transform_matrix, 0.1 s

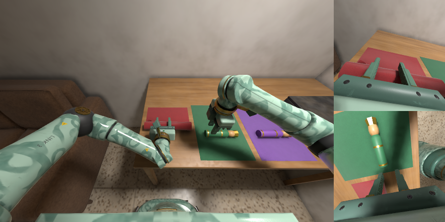R 420 -197 115, -1 0 -100, -100 0 1, 32. L 507 18 49, 96 -1 -28, -1 -100 0, 52. Base. Head 0 50. Camera 167 0 528, 64 0 -77, 0 -100 0
right matrix: -0.002 -1.000 -0.007 0.420 -1.000 0.002 -0.003 -0.197 0.003 0.007 -1.000 0.115; gripper: 0.032
left matrix: 0.282 -0.012 0.959 0.507 -0.001 -1.000 -0.013 0.018 0.959 0.002 -0.282 0.049; gripper: 0.052
base: 0.000 0.000 0.000
head: -0.001 0.872

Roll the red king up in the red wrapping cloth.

right matrix: -0.003 -1.000 -0.007 0.421 -1.000 0.003 -0.003 -0.197 0.003 0.007 -1.000 0.115
left matrix: 0.293 -0.012 0.956 0.523 -0.004 -1.000 -0.012 0.019 0.956 -0.001 -0.293 0.042
head: -0.004 0.872
